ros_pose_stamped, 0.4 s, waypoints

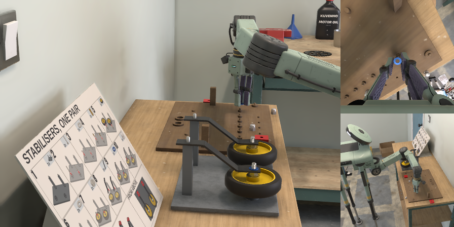R 579 -337 55, 0 0 -100, -73 -69 0, 18. Base. Camera 785 1391 551, 2 -95 -30, -100 -2 0
pose: {position: {x: 0.5791, y: -0.3366, z: 0.0547}, orientation: {x: 0.918, y: -0.396, z: 0.000, w: 0.001}}
gripper: {position: 0.0184}
base: {forward: 0.0000, left: 0.0000, turn_left: 0.000}

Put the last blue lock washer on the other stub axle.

pose: {position: {x: 0.5876, y: -0.1992, z: 0.1139}, orientation: {x: 0.918, y: -0.395, z: 0.000, w: 0.001}}
gripper: {position: 0.0138}
base: {forward: -0.0001, left: 0.0000, turn_left: 0.000}
